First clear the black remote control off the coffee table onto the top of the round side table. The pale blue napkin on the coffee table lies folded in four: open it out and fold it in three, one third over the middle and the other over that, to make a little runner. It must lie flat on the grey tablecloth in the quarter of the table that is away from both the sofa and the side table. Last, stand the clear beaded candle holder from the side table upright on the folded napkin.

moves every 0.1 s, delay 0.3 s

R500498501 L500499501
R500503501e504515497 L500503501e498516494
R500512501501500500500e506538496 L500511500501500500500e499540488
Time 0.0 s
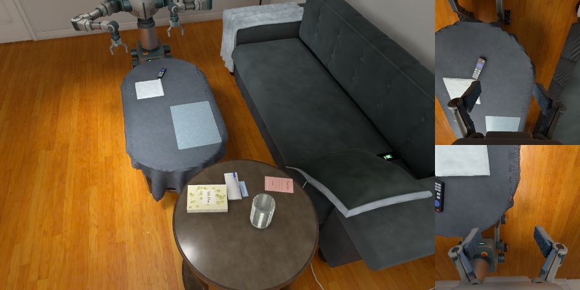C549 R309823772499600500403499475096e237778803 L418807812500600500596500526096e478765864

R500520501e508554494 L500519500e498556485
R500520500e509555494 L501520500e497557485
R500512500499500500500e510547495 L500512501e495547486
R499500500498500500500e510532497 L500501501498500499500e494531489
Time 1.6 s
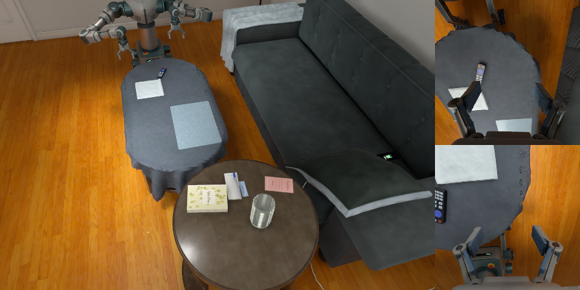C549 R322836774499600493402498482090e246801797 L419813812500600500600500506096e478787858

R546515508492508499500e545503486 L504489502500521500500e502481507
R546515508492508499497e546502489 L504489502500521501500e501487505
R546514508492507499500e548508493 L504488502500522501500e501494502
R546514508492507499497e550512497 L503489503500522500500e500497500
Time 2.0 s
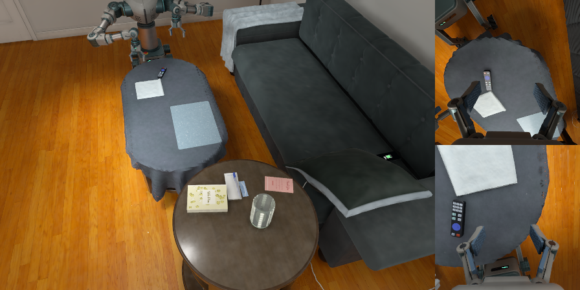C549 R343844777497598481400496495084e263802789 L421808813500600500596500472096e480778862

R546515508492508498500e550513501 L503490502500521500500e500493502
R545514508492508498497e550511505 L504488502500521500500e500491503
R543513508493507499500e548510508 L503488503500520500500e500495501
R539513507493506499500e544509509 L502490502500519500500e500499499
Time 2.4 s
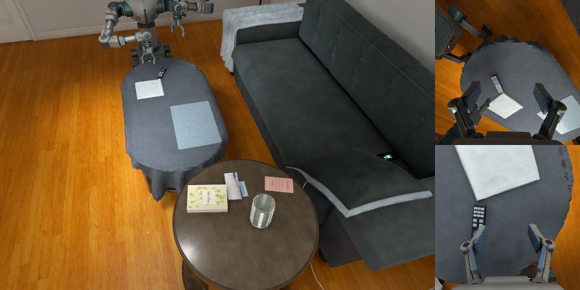C549 R363851780495595470400497507078e285805785 L423804814500600500582500442096e481773864

R528509505495505499500 L502493501500514500500
R517505503497503499500 L500495501500508500500
R508501502498501499500 L499496501500504499500
hold
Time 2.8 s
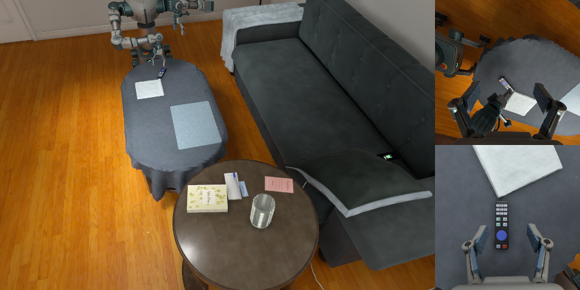C549 R381857783492591460402499517075e306808788 L425800814499600500561501421096e481770866

hold
hold
R499498500
hold
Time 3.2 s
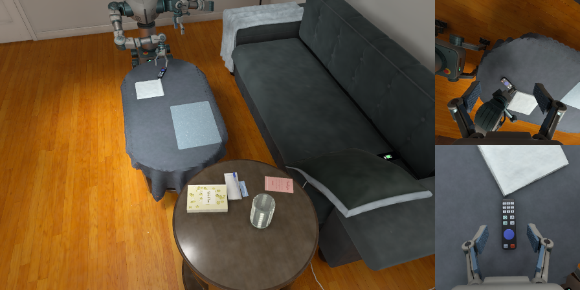C549 R385858783491591458402499519075e311809790 L425800814500600500557500418096e481770866

R499497500 L498498501
R498497500 L498497501
R498497501
R499498501
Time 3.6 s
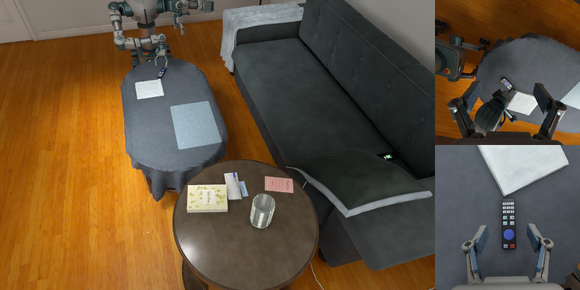C549 R385858783492591458402500519075e311810790 L425800815500600500557500418096e481770866

L499498501
hold
R499500501500500500497
R499504500
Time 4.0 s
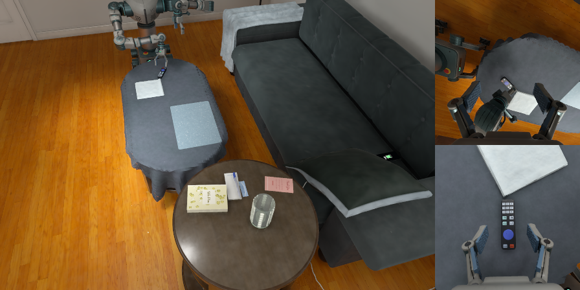C549 R384858783492591458402500519075e311809790 L425799815500600500557500418096e481770866

R499511499500500500496
R498518498
R497523497500500499496
R498524497
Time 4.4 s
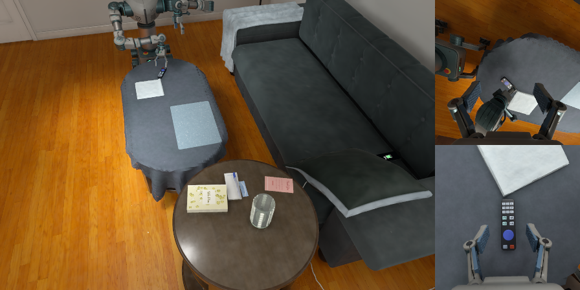C549 R384859783492591459402500519070e311810790 L425799815500600500557500418096e481770866

R498521498e500508504
R498514499
R499507500
R499503500
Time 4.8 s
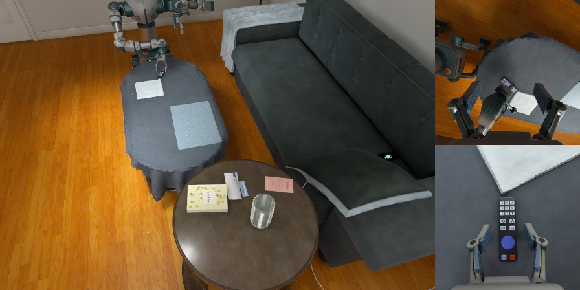C549 R384870781492591459402500519064e309815791 L425799815500600500557500418096e481770866

hold
hold
R499498501500500500469
hold
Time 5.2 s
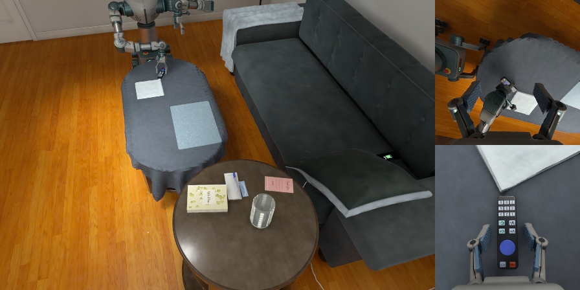C549 R384874781492591459402500519064e309816792 L425799815500600501557500418096e481770866

hold
hold
hold
hold
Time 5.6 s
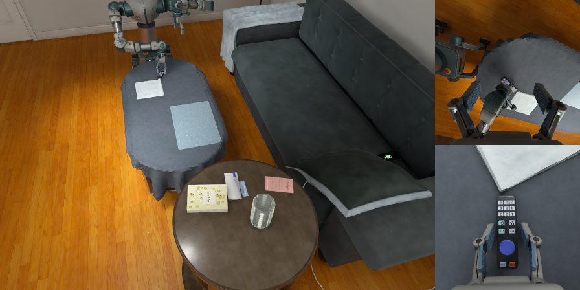C549 R383874781492591459402500519041e309816792 L425799815500600500557500418096e481770866

hold
hold
hold
R500490500
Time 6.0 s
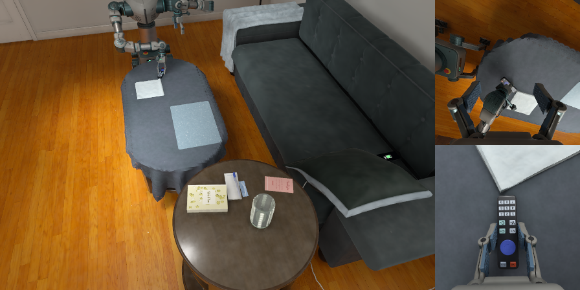C549 R383874781492591459402500519038e309816792 L425799815500600500557500418096e481770866

R499481500
R494470498
R488462495e491482491
R478461489e480480488
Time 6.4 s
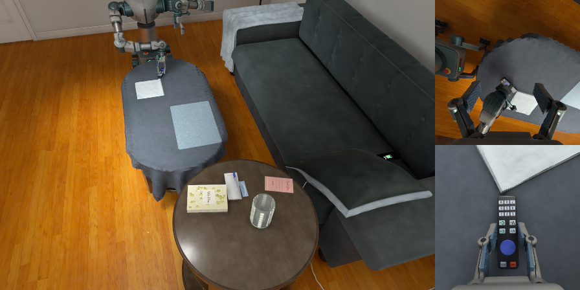C549 R384871781492591459402500519038e309816792 L425799815500600501557500418096e481770866

R469465484500499500500e470482488
R463468480500498500500e463483490
R460469479500498501500e461483493
R459469479e461483495
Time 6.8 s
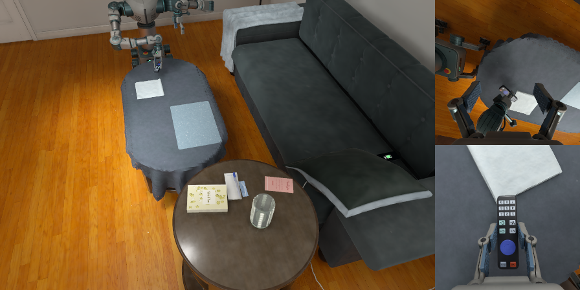C549 R377856778493591459402501519038e304809788 L425799815500600500557500418096e481770866

R460470479500499501500e461483498
R460470479500498500500e461484501
R460468479499498500500e461483503
R460469479e463483504
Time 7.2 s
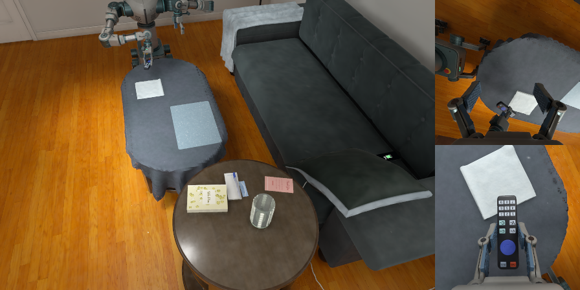C549 R360843769494591459401500516038e286801784 L425799815500600501557500418096e481770866

R460470479500499501500e466484506
R460470479500498500500e466485509
R461469479500498500500e467485511
R460469479
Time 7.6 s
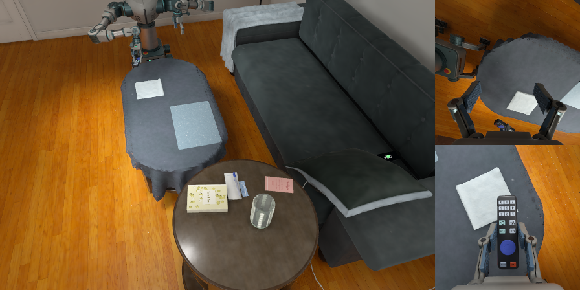C549 R344832760495591458401500513038e268793786 L425799815500600500557500418096e481770866

R461469480499499500500
R461470480499498500500
R460469479
R461469479500499501500
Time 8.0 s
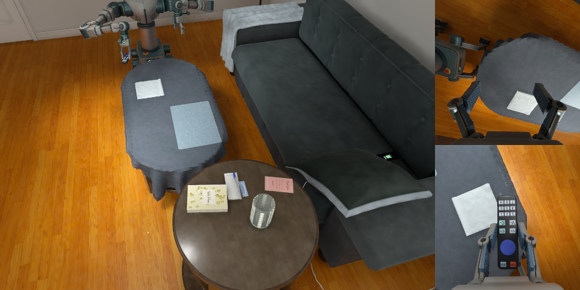C549 R325817750496591458401500510038e253786791 L425799815500600500557500418096e481770866

R461469479500498501500e483487511
R461470480
R461469480499499500500
R461469480499498500500
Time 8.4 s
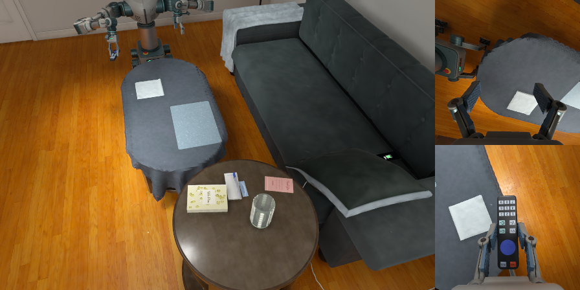C549 R307804741497591458400500507038e242781796 L425799815500600500557500418096e481770866

R461469480
R462470480499499501500
R462469480499498501500
R461469480e503487499
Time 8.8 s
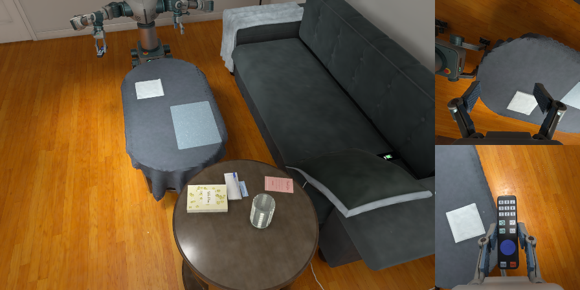C549 R290792731499591458400501504038e236776801 L425799815500600500557500418096e481770866

R461468480499499501500e505486499
R462468480499499501500e510485495
R462468480499499501500e513482494
R464470480499499501500
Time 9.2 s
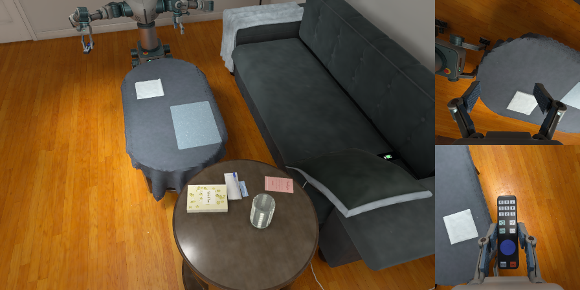C549 R272779722500591459400501502038e235772802 L425799815500600501557500418096e481770866

R467472482499499501500
R476478487498499501500
R486485492
R494492497
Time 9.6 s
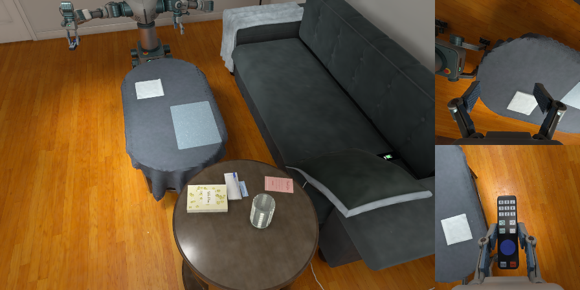C549 R255767713501591459400501499038e239763801 L425799814500600501557500418096e481770866

hold
hold
hold
hold
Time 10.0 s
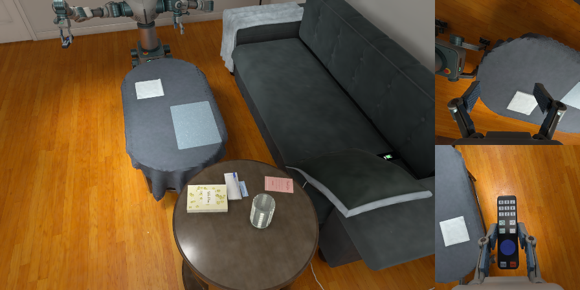C549 R249762710501591458400501498038e244758799 L425799814500600501557500418096e481770866

hold
R503498502 L501499502
R504498502 L502499502
hold
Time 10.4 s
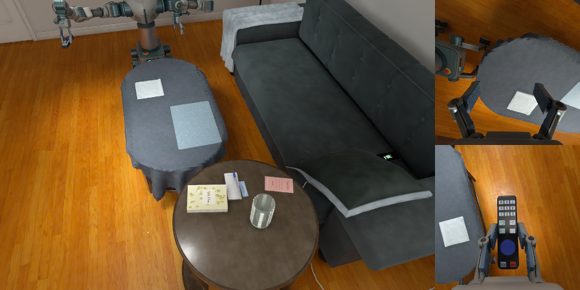C549 R249762710501591458400500499038e244758799 L425799815500600501557500418096e481770866

R501497502
hold
hold
B500499501
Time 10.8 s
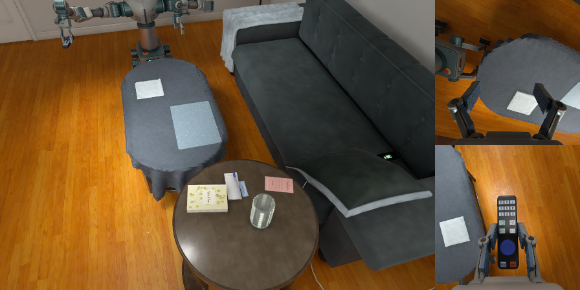C549 R250762710501591458400500499038e244758799 L425799815500600501557500418096e481770866

B499495505
B498489510
B498483515
B497477519
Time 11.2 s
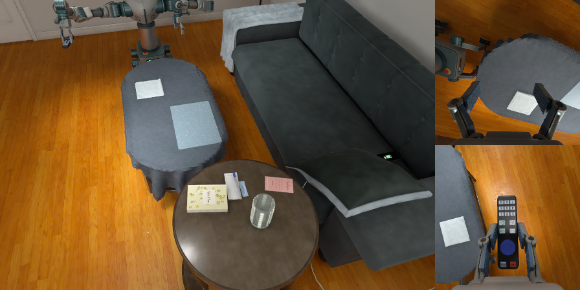C549 R250762710501591458400500498038e244758799 L425799815500600501557500418096e481770866

B496472524
B495468529
B495464533
B495459537
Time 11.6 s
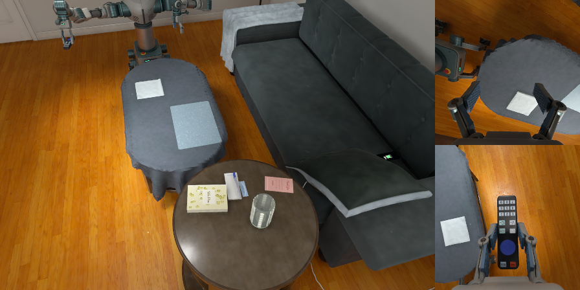C549 R253761706502590457400500494038e242758794 L423800818500600500560501420096e476770872

B495454541
B494450544
L498498500 B494446547
B494443551
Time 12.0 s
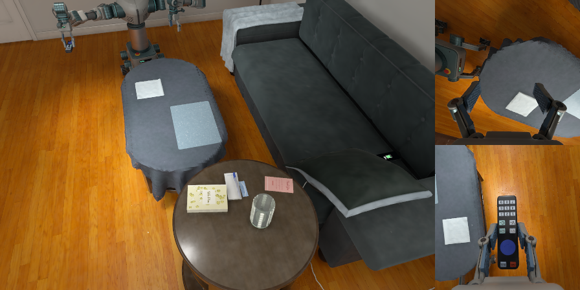C549 R259761694507591458402500483038e238758783 L415799826500600500569500428096e464770883

B493440554
B493437556
B493434559
B493432561
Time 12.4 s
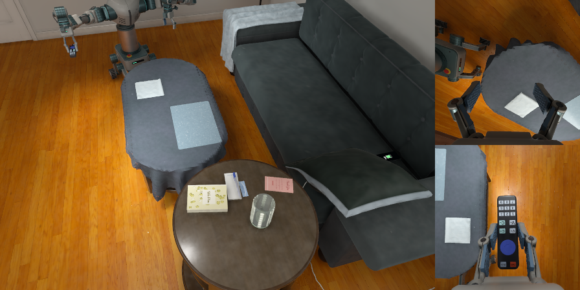C549 R268762680514591460405500468038e235758765 L403799833500600500579500439096e443770898

B493430562
B493429563
B493428564
B493427564
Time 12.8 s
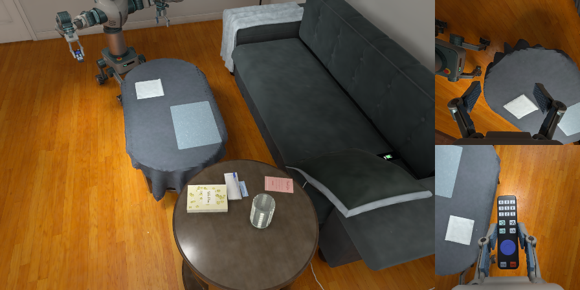C549 R283762666521591463413500451038e235758744 L387799841500600500589500455096e416770912

B493427564
B492428565
B492429564
B493430562
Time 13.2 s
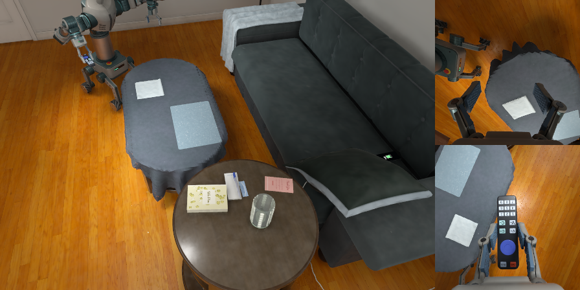C549 R301761653528591468424500435038e239758721 L369799846500600500596500473096e383770920

B494432561
B493434559
B493436557
B493438555
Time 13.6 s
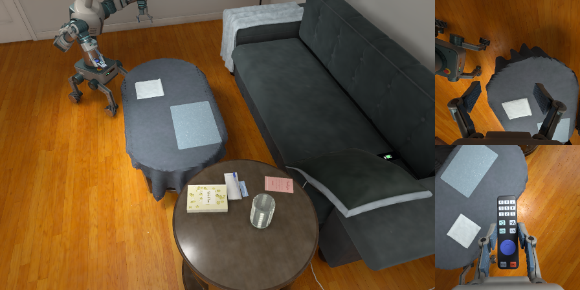C549 R321762645533591474438500421038e247758699 L350799847500600500600500492096e350770923

B494441552
B494445549
B494449546
B494453542
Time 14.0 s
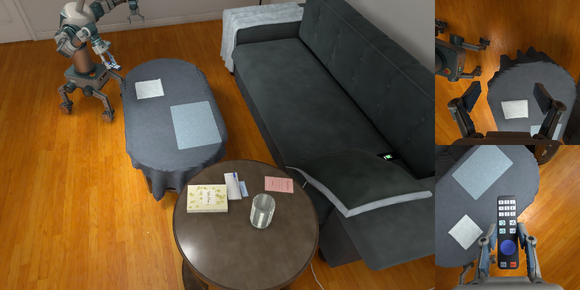C549 R340762641538591480453500412038e258758680 L334799844500600500600500510096e319770919

B495457538
B495461535
B496466530
B496472525
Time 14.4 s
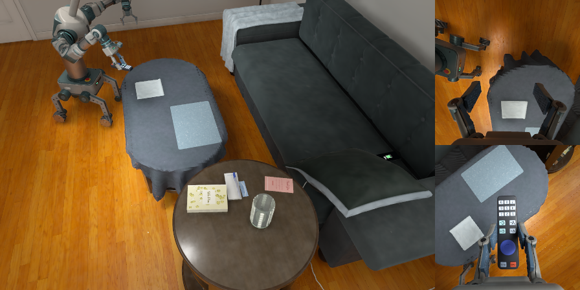C549 R356762639540591485465500406038e270758668 L321799841500600500597500523096e296770913

B497477521
B497482516
B498487512
B499492507
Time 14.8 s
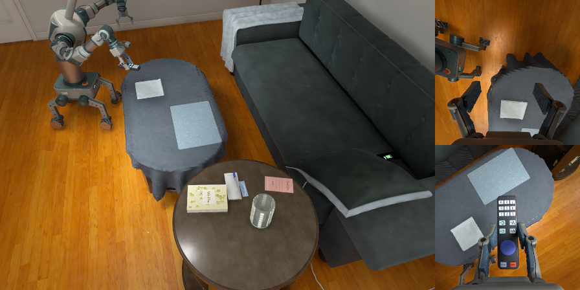C549 R366762640541591489474500404038e278758660 L314799837500600500595500532096e281770907

hold
B500498500
B500495500
B501491501
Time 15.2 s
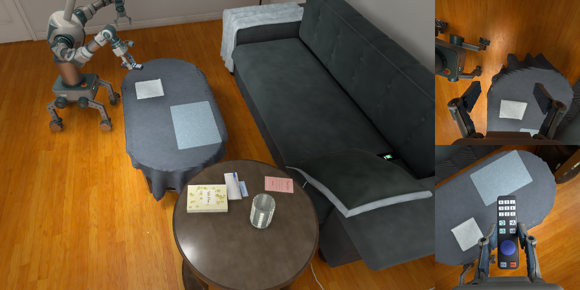C549 R369762640541591490477500403038e282758657 L311799836500600500594500535096e275770904

B501487502
B501483503
B502480503
B502477503
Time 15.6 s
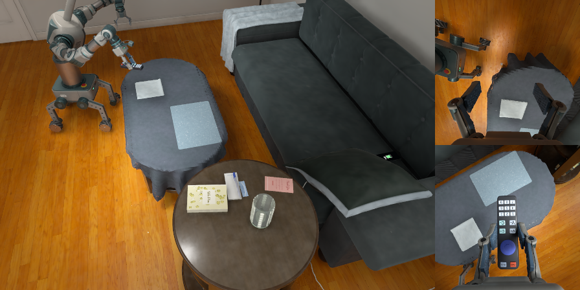C549 R370761639541590490477500403038e282758655 L311799834500600500594500535096e275770902

B502475504
B503472505
B503468505
B503465505
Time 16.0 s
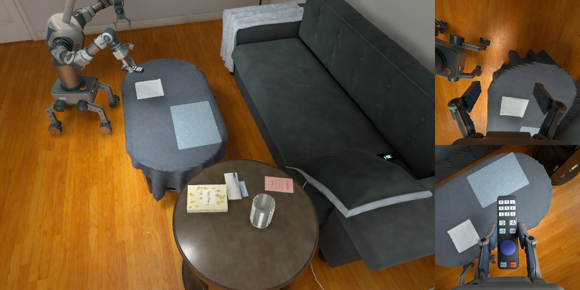C549 R372762631541591491478500403038e284758647 L312799826499600500593501536096e275770893

B503462505
B504459506
B504455507
B504453507
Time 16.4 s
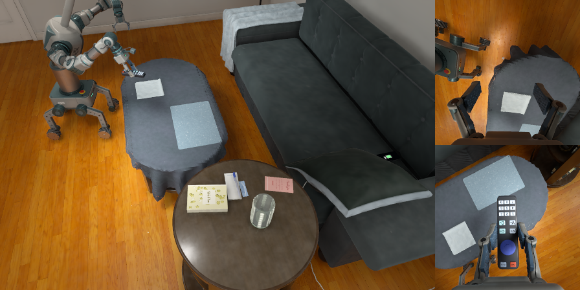C549 R376762619542591491479500402038e287758635 L312799813500600500593500537096e275770881

B504451507
B505448508
B505445508
B505443508
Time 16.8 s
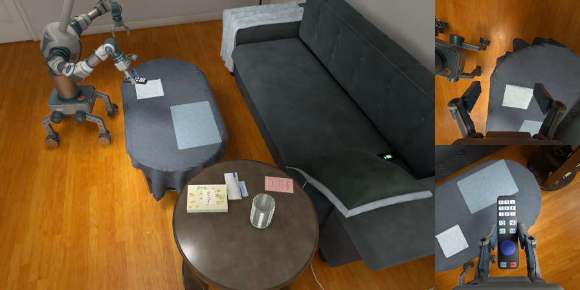C549 R381762603542591492481500402038e292758617 L314799796500600500592500539096e274770863

B506441509
B506439509
B506437509
B506435510
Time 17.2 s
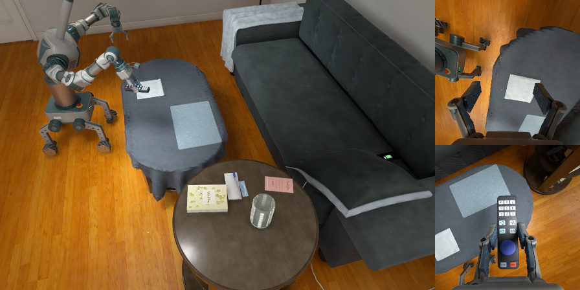C549 R388762583542591493484500401038e298758596 L316799774500600500591500542096e275770841

B506434510
B506432510
B506431510
B507429511
